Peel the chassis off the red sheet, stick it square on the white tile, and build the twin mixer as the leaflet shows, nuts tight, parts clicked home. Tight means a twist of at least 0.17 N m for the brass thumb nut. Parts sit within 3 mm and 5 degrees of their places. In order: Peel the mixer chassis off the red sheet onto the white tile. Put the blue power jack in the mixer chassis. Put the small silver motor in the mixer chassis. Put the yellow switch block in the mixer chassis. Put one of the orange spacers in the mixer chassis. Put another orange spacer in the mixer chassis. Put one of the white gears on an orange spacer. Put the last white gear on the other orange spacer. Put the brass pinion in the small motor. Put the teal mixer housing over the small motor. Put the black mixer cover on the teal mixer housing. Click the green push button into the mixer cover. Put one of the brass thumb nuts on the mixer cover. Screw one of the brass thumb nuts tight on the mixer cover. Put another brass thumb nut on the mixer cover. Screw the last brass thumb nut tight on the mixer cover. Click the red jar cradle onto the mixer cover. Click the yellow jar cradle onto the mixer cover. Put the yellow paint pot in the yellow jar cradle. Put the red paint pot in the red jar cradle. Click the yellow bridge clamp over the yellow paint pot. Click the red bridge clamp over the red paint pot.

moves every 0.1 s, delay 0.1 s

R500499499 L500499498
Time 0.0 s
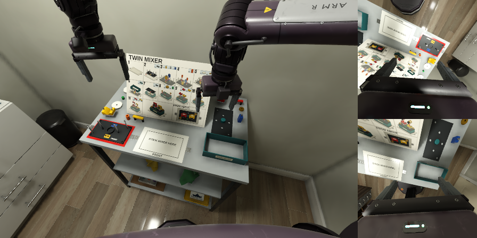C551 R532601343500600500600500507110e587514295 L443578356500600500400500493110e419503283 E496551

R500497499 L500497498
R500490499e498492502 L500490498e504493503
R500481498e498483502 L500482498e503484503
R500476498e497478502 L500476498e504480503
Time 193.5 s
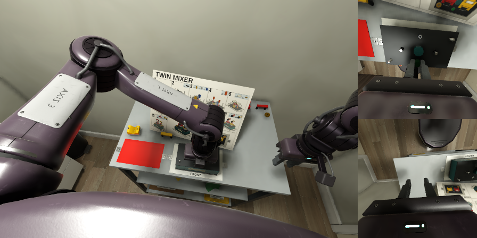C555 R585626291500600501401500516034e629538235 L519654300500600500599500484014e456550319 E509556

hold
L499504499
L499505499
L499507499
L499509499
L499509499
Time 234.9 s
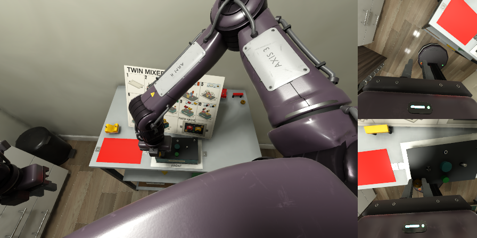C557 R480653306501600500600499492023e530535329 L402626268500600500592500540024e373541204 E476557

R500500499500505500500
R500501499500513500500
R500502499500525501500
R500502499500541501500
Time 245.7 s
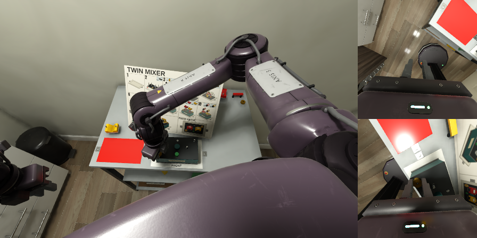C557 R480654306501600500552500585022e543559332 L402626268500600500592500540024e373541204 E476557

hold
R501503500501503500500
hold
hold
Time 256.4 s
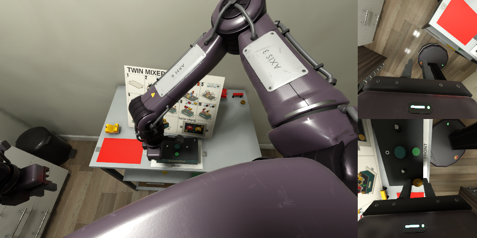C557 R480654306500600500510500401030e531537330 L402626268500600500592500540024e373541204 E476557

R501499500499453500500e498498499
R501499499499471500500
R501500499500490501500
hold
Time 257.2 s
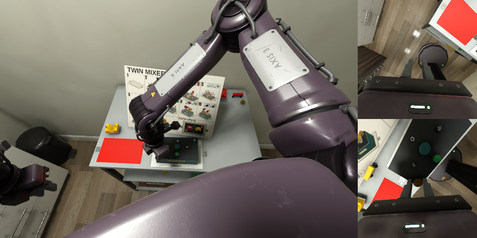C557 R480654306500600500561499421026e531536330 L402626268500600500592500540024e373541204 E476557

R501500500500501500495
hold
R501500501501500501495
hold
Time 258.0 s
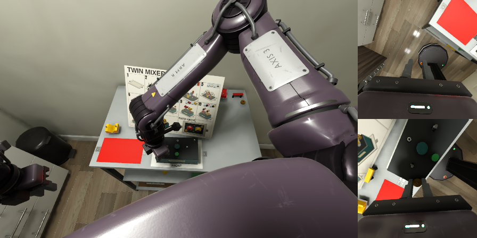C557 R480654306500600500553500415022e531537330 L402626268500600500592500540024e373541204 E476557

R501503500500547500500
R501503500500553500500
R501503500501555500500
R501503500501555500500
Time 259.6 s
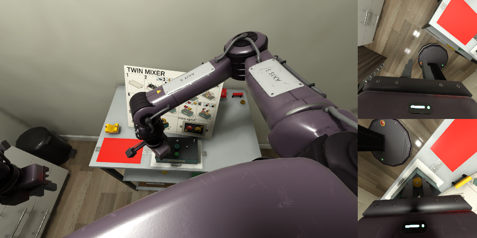C557 R480654307501600500435501576022e542558333 L402626268500600500592500540024e372541204 E476557

R500504500500518501500
R500504500500518501500e499499500
R500504500501517500500e494494500
R500504500501517500500e496497500
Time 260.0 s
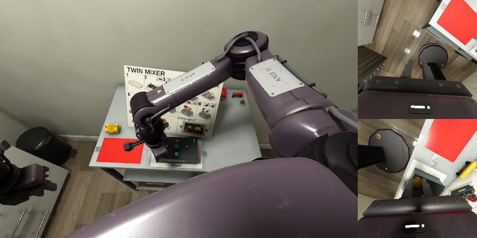C557 R479654307500600500457500590022e542557333 L402626268500600500592500540024e372541204 E476557

R500504500500518500500
R500504500500518501500
R500504500500518501500
R500504500500519501500
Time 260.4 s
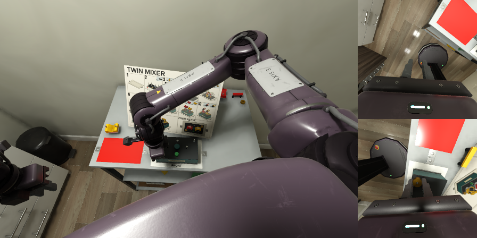C557 R480654307500600500480500598023e542557333 L402626268500600500592500540024e372541204 E476557

R500504500500519500500
R501504500500519500500
R501504500500517501500e500499500
R501503500500511501505
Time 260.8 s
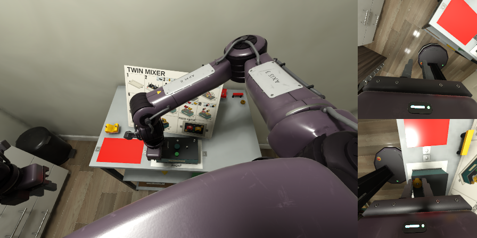C557 R479654307500600500507500600024e542559332 L402626268500600500592500540024e373541204 E476557

R502503500500505500500
hold
hold
hold
hold
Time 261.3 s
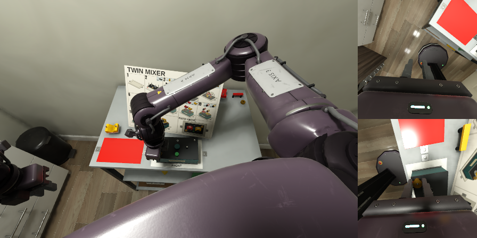C557 R479655307500600500513500599024e542558332 L402626268500600500592500540024e373541204 E476557

R502502500500500500510
R502502500500500500506
hold
hold
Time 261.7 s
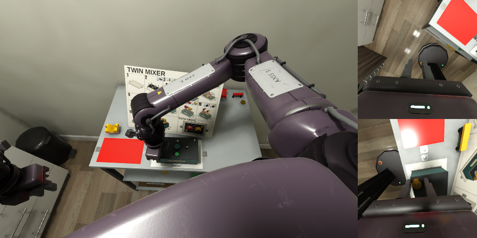C557 R480655306500600500513500599034e543558332 L402626268500600500592500540024e373541204 E476557

hold
hold
hold
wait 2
R501487499e498489501
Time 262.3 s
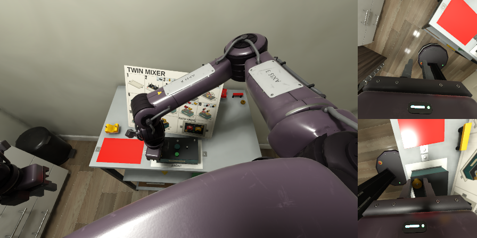C557 R480655306500600500513500599030e543558332 L402626268500600500592500540024e373541204 E476557

R505475499500499500508e502474503
R521476499500495500500e516474503
R538484499500489500500
R549493500500486500500
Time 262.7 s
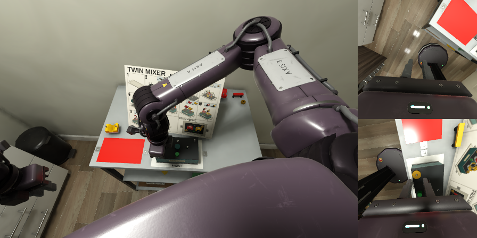C557 R486647306500600500507500600030e546550333 L403626268500600500592500540024e373541204 E476557

R553500501500485500500
R553503502500483500500
R552503503500483500500e553493487
R551503505500483500500e554495482
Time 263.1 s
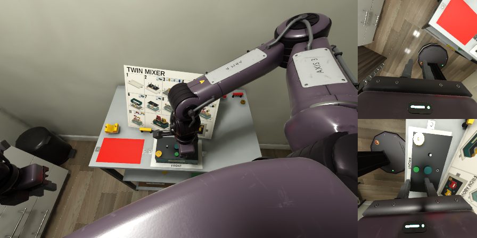C557 R508646307500600500483500598038e567548331 L402625268500600500592500540024e372541203 E476557

R550503507500482500500e555498476
R549504508500482499500
R547505509500482500500
R545506512500481500500e550511459
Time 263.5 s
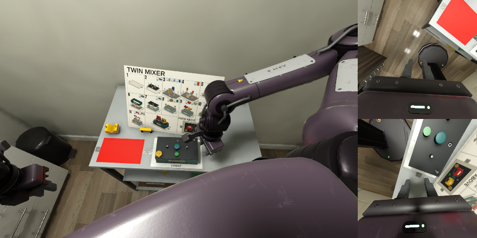C557 R529648310500600500457500590038e592546320 L402626268500600500592500540024e372541204 E476557

R544506514500481500500e541510457
R542505515500482499500e533507461
R539504516501482499500
R538505518501482500500
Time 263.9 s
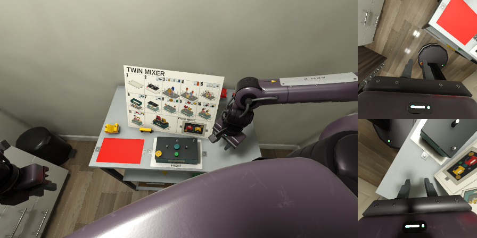C557 R548651317500600500434500575038e611550301 L402625268500600500592500540024e372541204 E476557

R536505521500482500500
R534505522500481500500
R531504523500481500500
R529504525501482500500
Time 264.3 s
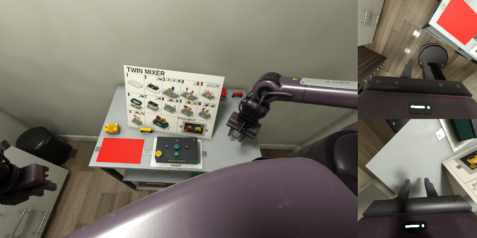C557 R564653326500600499416500554038e618551289 L402625268500600500592500540024e372541204 E476557

R527504527501482500500
R525504528500482499500
R523504529500482499500
R522504531500482500500
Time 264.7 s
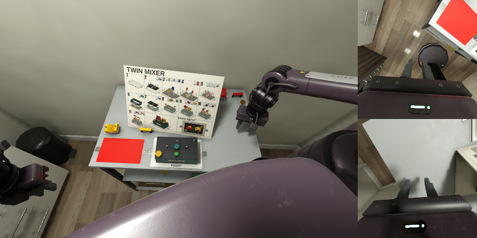C557 R575655338500600500404500529038e618551289 L402625268500600500592500540024e372541204 E476557

R520504533501482500500
R518504535501482500500
R516504536500482500500
R514504538500482500500e482497529
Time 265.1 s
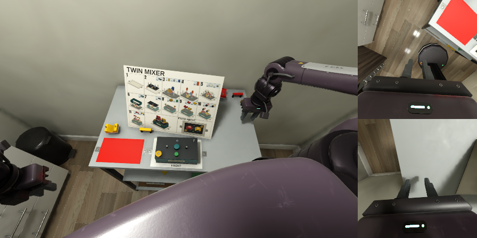C557 R584658354500600500400500502038e614551295 L402625268500600500592500540024e372541204 E476557

R512504539501482500500
R510504542501482499500
R509505541500482499500
R506504539501484500500
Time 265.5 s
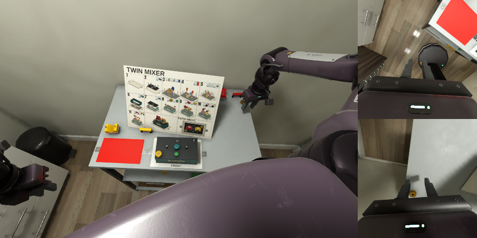C557 R589660372500600499403500474038e605551308 L402626268500600500592500540024e372541204 E476557

R504503535501486500500
R503502527501489500500
R502501518501493500500
R501499508500497499500
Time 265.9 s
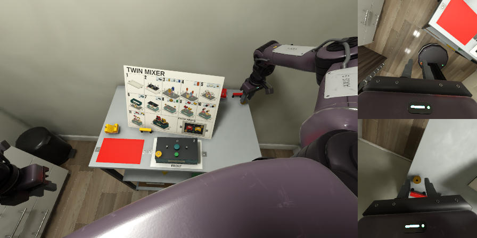C557 R592662386500600500410500456038e592554319 L402626268500600500592500540024e372541203 E476557

hold
R500499498501500500500
hold
hold
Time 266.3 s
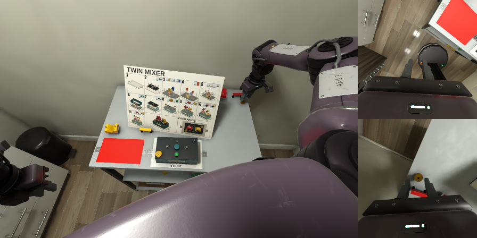C557 R592662387500600500411500454038e589555321 L402626268500600500592500540024e372541203 E476557

R499507497
R498515495
R498516495
R499512497
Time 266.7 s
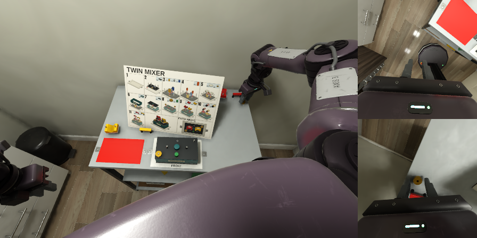C557 R591667386500600500411500455038e589556321 L402626268500600500592500540024e372541203 E476557

R500506498
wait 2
R499498498500500500462
hold
R500499499
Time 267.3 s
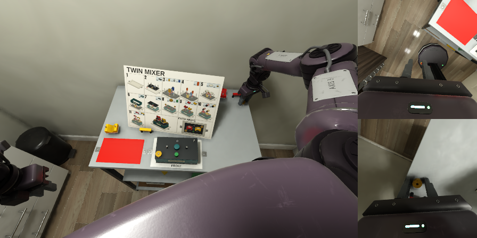C557 R591669386500600500411500454038e588558322 L402626268500600500592500540024e372541203 E476557

hold
hold
hold
hold
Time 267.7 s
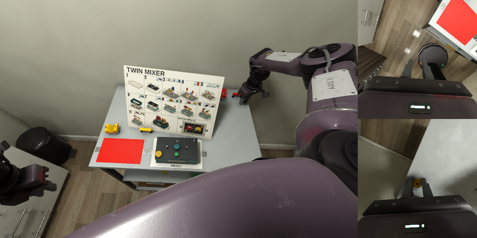C557 R591669386500600500411500455022e588559322 L402626268500600500592500540024e372541203 E476557

hold
hold
hold
R499498498
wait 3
R499485497
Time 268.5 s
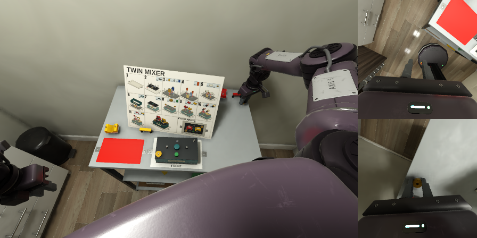C557 R591669386500600500411500455022e588558322 L402626268500600500592500540024e372541203 E476557

R499473492500498500500
R498474476500493500500
R496481458500489500500
R493486449500486500500
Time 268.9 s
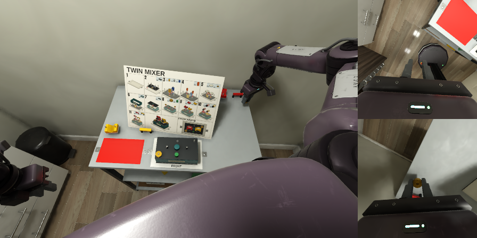C557 R590660379500600500414501448022e596552316 L402626268500600499592500540024e372541203 E476557

R490489448499484500500
R485491449499483500500
R481492450499482500500
R478492453499482500500
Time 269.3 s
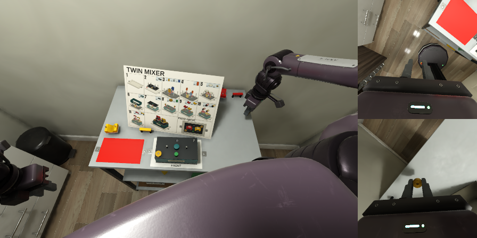C557 R585656357501600501430501429022e611550301 L402625268500600500592500540024e372541204 E476557

R475491456499482501500
R471491459500482501500
R468492462500482500500
R463492466499483500500
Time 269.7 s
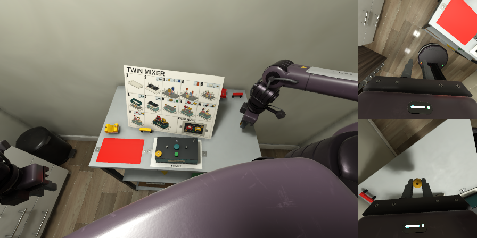C557 R573652339500600501452501412022e618551289 L402626268500600500592500540024e372541204 E476557

R460492469499485500500
R456492474500491500500
R453491478500496500500
R451491482
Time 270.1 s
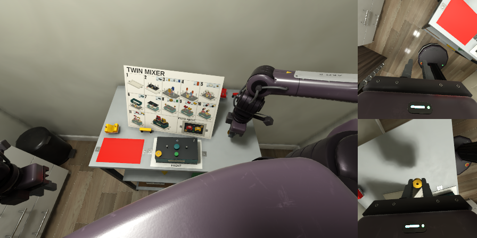C557 R555649327501600501469501405022e615550294 L402626268500600500592500540024e372541204 E476557

R449492486e467492544 Le500500501
R449492491e459491545
R450492494e456494541
R453495496e456496534
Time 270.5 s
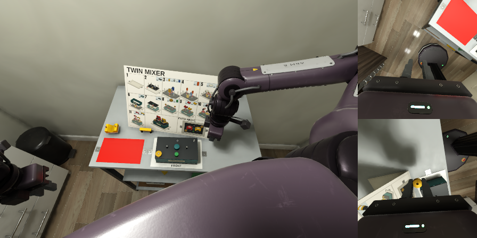C557 R532645322501600501470501405022e602548312 L402626268500600500592500540024e372541204 E476557

R460499497e460499527
R475506499e472501516
R489511499
R498508500
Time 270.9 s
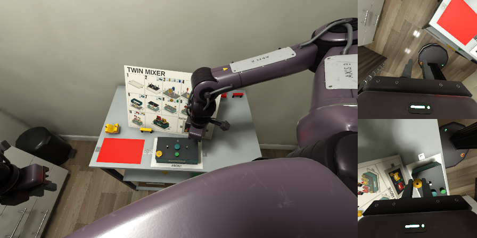C557 R518646321501600500470500405022e585547324 L402626268500600500592500540024e373540204 E476557

hold
R502501499
R501500499
hold
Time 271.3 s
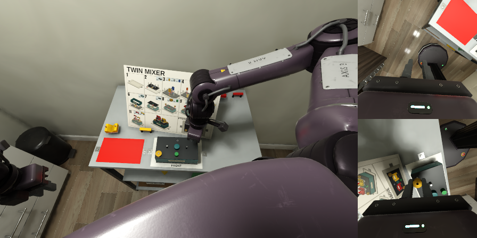C557 R517648321500600500470500405022e583548325 L402625268500600500592500540024e372541203 E476557

hold
R501500500
R502500500
hold
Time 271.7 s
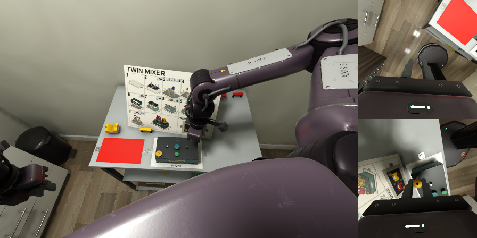C557 R517648321501600500470500405022e584548325 L402625268500600500592500540024e372541203 E476557

hold
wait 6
R501502499
R501504499
R501506499
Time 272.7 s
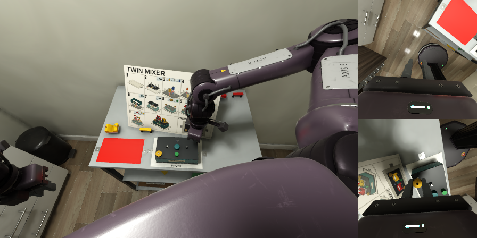C557 R518648321501600500470500405022e584548325 L402625268500600500592500540024e372541203 E476557

R501507499
hold
R501501500
hold
